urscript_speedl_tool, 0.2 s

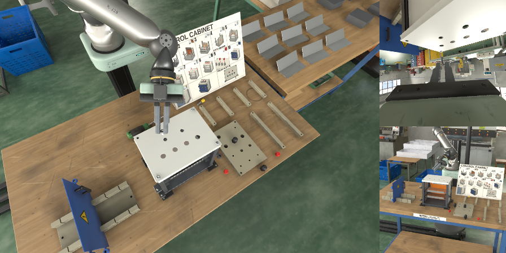R -68 453 235, -2 52 -85, 100 -1 -3, 9. Base. Camera 750, 2 88 47, 100 -2 0

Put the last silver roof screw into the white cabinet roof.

speedl(in_tool([0.047, -0.148, 0.014, 0.04, -0.02, -0.02]), a=5)
rq_move(255)
set_base([0.000, 0.000, 0.00])
